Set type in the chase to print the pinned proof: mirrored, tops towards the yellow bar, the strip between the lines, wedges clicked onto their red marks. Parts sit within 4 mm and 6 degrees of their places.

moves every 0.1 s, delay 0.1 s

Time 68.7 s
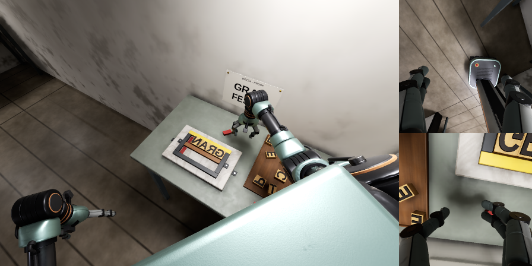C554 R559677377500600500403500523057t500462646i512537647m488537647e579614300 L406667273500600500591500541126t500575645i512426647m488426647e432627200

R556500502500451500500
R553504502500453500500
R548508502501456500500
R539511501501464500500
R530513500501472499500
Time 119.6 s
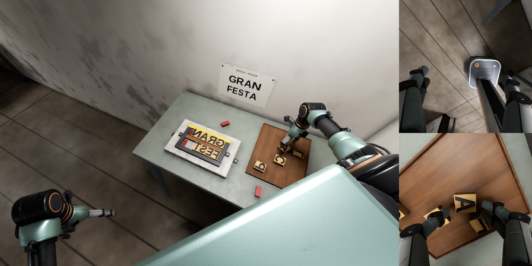C554 R613685369500600500584500554057t500462645i512536646m488536646e606599294 L406667273500600500591500541126t500575645i512426647m488426647e432627200

R500500499
hold
hold
R499504499
R499510499
R498512500
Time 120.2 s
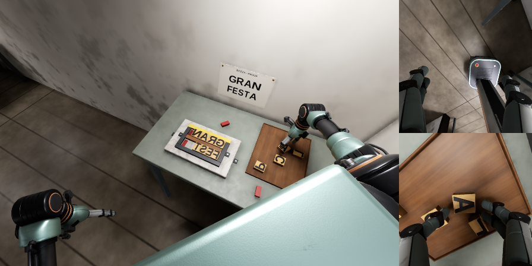C554 R613687369501600500584500554057t500462645i512536646m488536646e604600295 L406667273500600500591500541126t500575645i512426647m488426647e432627200

R498511500
R498509499
R499507499
R499505498
R500503498
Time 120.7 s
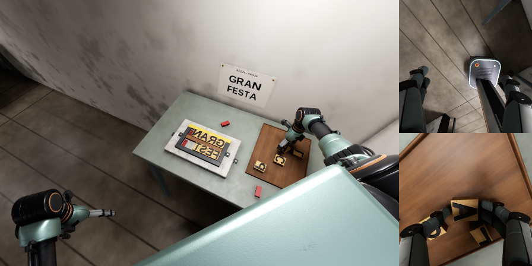C554 R613693369500600500584500554057t500462645i512536646m488536646e600603297 L406667273500600500591500541126t500575645i512426647m488426647e432627200

R500501499
hold
hold
hold
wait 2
R499498498
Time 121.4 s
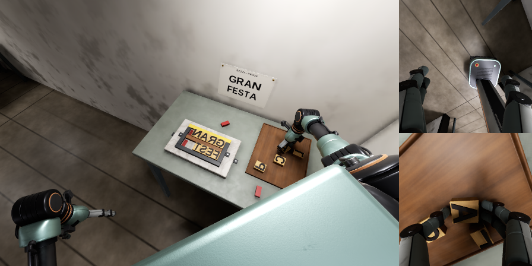C554 R613694369501600500584500554057t500462645i512536646m488536646e599603298 L406667273500600500591500541126t500575645i512426647m488426647e432627200

hold
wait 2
Rt500505500i500495500m500495500
hold
Rt500505500i500495500m500495500
Rt500501500i500499500m500499500
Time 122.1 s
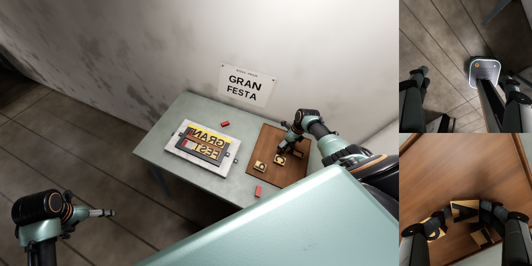C554 R613694369501600500584500554051t500466645i512533646m488533647e599603298 L406667273500600500591500541126t500575645i512426647m488426647e432627200

Rt500504499i500497499m500497499
Rt500510498i500493499m500493499
Rt500514497i500490498m500490498
hold
R500496499t500513497i500489498m500489498
R500490499
R499483499
R499476498
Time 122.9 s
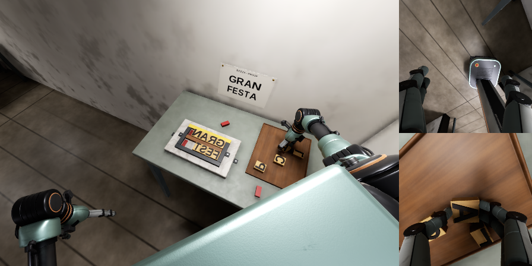C554 R613692369501600500584500554045t500469645i512531646m488531646e602602296 L406667273500600500591500541126t500575645i512426647m488426647e432627200

R494472498
R488471498500499501500
R477475499500497501500
R465482499500496500500
R453489500500494500500
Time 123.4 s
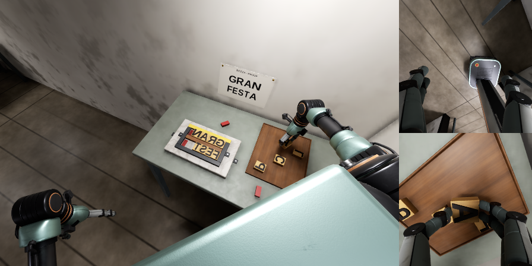C554 R605679369500600500583500556045t500469645i512531646m488531646e608598293 L406667273500600500591500541126t500575645i512426647m488426647e431627200

R444495500500493500500
R438498500500492500500
R435499500500492501500
R435498500500492501500
R436498500499492501500
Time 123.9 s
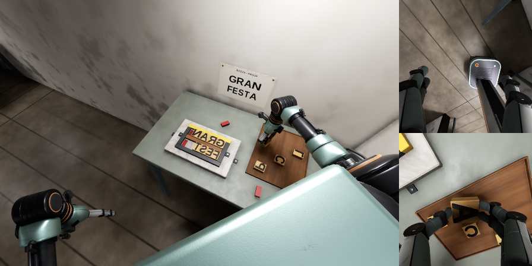C554 R575677369500600500575500567045t500469645i512531646m488531646e592611293 L406667273500600500591500541126t500575645i512426647m488426647e432627200

R437499500499492501500
R437499500499492501500
R437499500498492502500
R437499500497492503500
R437499500497492503500
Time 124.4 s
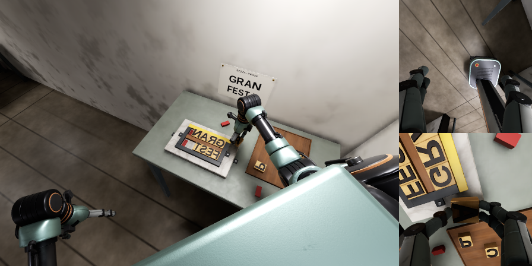C554 R541677370497600497564504577045t500469645i512531646m488531646e565619296 L406667273500600500591500541126t500575645i512426647m488426647e432627200

R437499500497492503500
R437499500497493503500
R438498501497493502500
R441498501497493502500
R445499500498493502500
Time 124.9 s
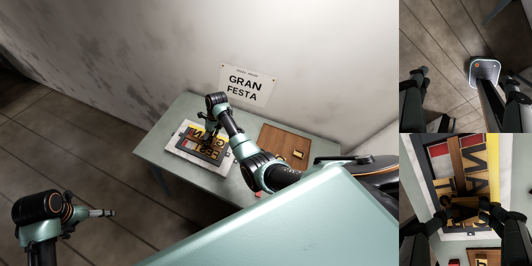C554 R507677370494599490552511585045t500469645i512531646m488531646e539615303 L406667272500600500591500541126t500575645i512426647m488426647e432627200

R454500499499494501500
R466501499500495501500
R479502499500497501500
R490502499
R497501500
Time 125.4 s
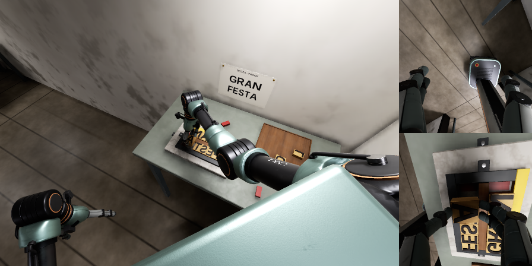C554 R488678370494599488544514589045t500469645i512531646m488531646e528608307 L406667272500600500591500541126t500575645i512426647m488426647e433627200

hold
R501499499
hold
hold
hold
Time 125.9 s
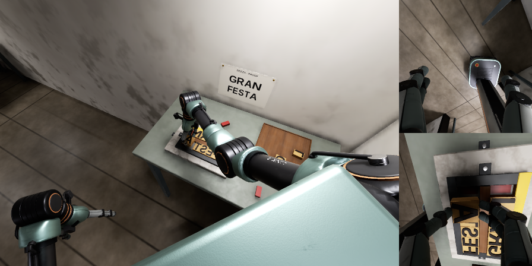C554 R487679370493599488544514589045t500469645i512531646m488531646e527608307 L406667272500600500591500541126t500575645i512426647m488426647e432627200

hold
R502499500
hold
hold
hold
R501504499
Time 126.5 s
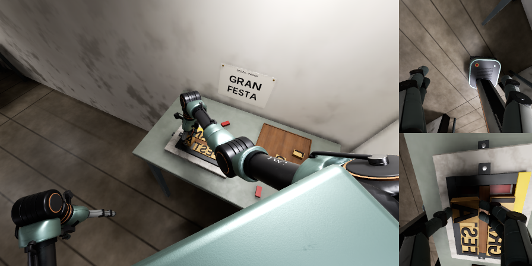C554 R488679370493599488544514589045t500469645i512531646m488531646e527608307 L406667272500600500591500541126t500575645i512426647m488426647e432627200

R501509499500499500500
R501510499
R501508499
R502506498
R502504499
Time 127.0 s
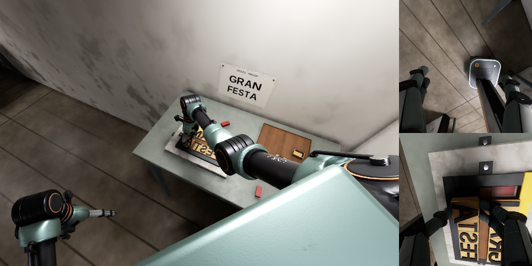C554 R488684370493599488544514589045t500469645i512531646m488531646e527606308 L406667272500600500591500541126t500575645i512426647m488426647e432627199

R503502501
R503500503501500499500
R502500501504500498500
R501502498507500497500
R501503496508500496500
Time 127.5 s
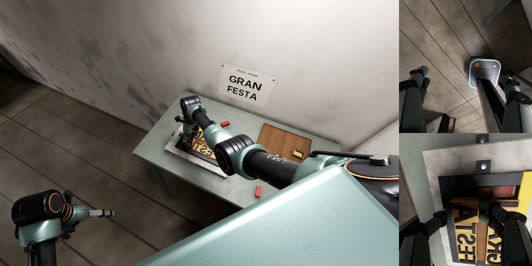C554 R489685371496600492544509589045t500468645i512530646m488530646e527608306 L406667272500600500591500541126t500575645i512426647m488426647e432627200

R501503495508500496500
R503502495505500497500
R503501497
R502500498
hold
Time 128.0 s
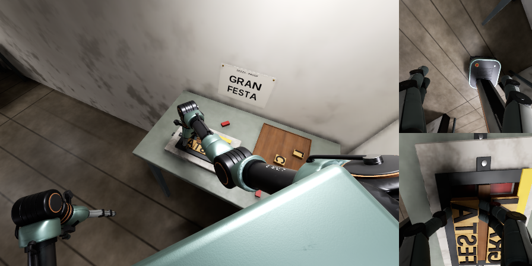C554 R489687370500600500544500590045t500468645i512530646m488530646e527612301 L406667272500600500591500541126t500575645i512426647m488426647e432627200

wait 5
Rt500507498i500495499m500495499
Rt500499500i500499500m500499500
R502499498t500498500i500501500m500501500
Rt500498500i500503500m500503500
Rt500497500i500504500m500504500
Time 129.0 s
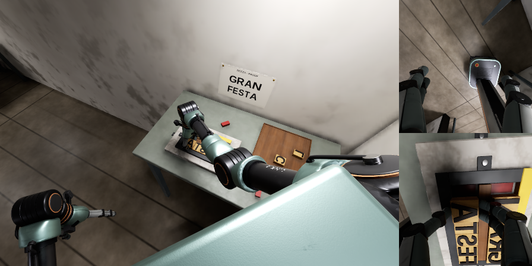C554 R489687369500600500544500590049t500466645i512532646m488532646e527612300 L406667272500600500591500541126t500575645i512426647m488426647e432627200

hold
hold
R500499500i500502500m500502500
R500496500
R501492499
R501486498
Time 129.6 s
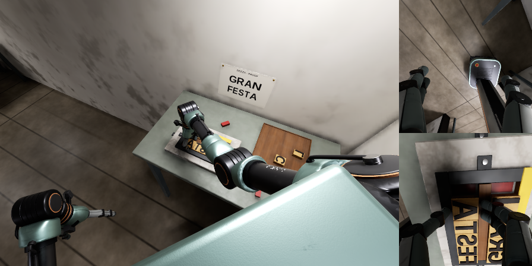C554 R489686369500600500544500590055t500463645i512536646m488536646e527612300 L406667272500600500591500541126t500575645i512426647m488426647e432627200

R502481498
R507480494
R514485488
R525491481500499500500
R536496473
